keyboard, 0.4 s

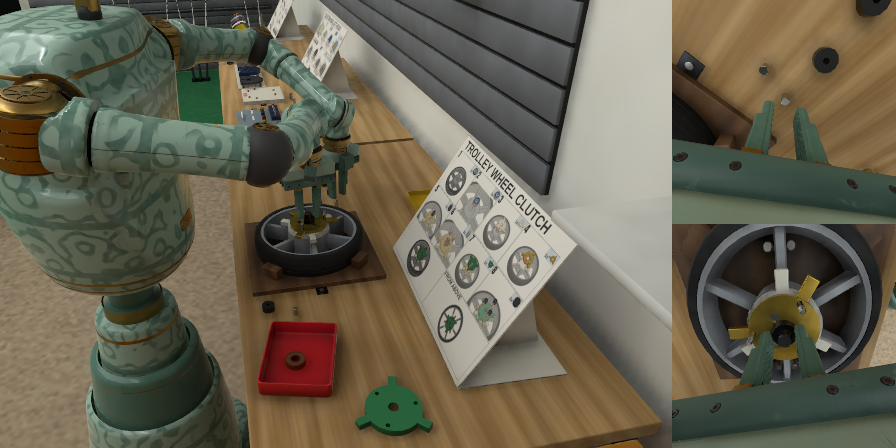R -67 588 1036, 0 100 0, -93 0 -37, 25. L -4 647 1246, 0 100 -1, 75 0 67, 23. Base. Camera 679, -1 51 86, 100 1 0

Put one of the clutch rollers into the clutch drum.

L> a1 f17
